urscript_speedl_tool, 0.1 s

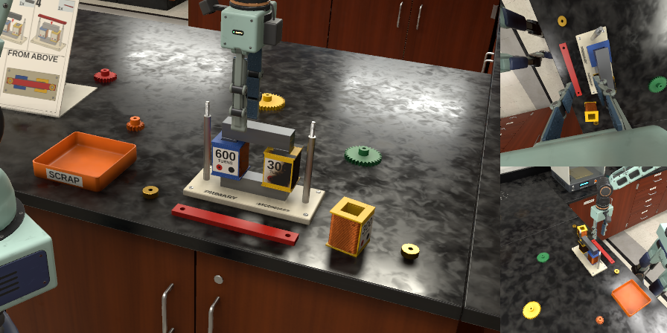R 13 450 1002, 1 100 0, 35 0 94, 46. Base. Camera 649, 2 48 87, 100 -5 0

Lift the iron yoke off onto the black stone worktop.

speedl(in_tool([-0.004, 0.154, -0.056, 0.00, 0.00, 0.00]), a=5)
rq_move(169)
set_base([0.000, 0.000, 0.00])
